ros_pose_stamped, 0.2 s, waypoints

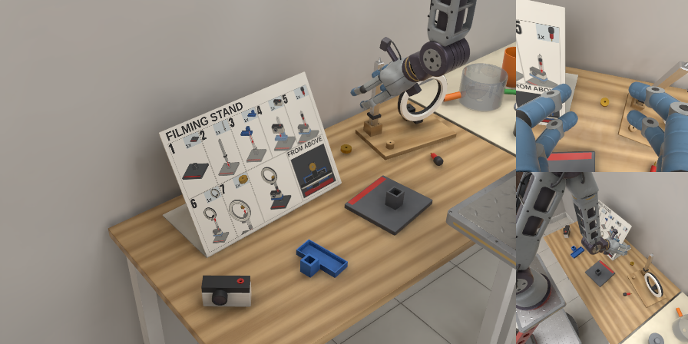R 707 -13 252, 76 1 -65, 15 -98 15, 63, tips 18 -41 147, 18 38 147, -18 38 147, -18 -38 147. Camera -223 996 1030, 65 -47 -60, -60 -80 -2
pose: {position: {x: 0.7072, y: -0.0130, z: 0.2519}, orientation: {x: 0.904, y: 0.100, z: 0.414, w: 0.040}}
gripper: {position: 0.0632}
thumb: {thumb_x: 0.0184, thumb_y: -0.0413, thumb_z: 0.1470}
index: {index_x: 0.0184, index_y: 0.0379, index_z: 0.1470}
middle: {middle_x: -0.0184, middle_y: 0.0379, middle_z: 0.1470}
ring: {ring_x: -0.0184, ring_y: -0.0380, ring_z: 0.1470}

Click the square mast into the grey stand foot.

pose: {position: {x: 0.7212, y: -0.0687, z: 0.2398}, orientation: {x: 0.878, y: 0.029, z: 0.474, w: 0.055}}
gripper: {position: 0.0528}
thumb: {thumb_x: 0.0184, thumb_y: -0.0353, thumb_z: 0.1455}
index: {index_x: 0.0184, index_y: 0.0239, index_z: 0.1440}
middle: {middle_x: -0.0184, middle_y: 0.0239, middle_z: 0.1440}
ring: {ring_x: -0.0184, ring_y: -0.0240, ring_z: 0.1440}
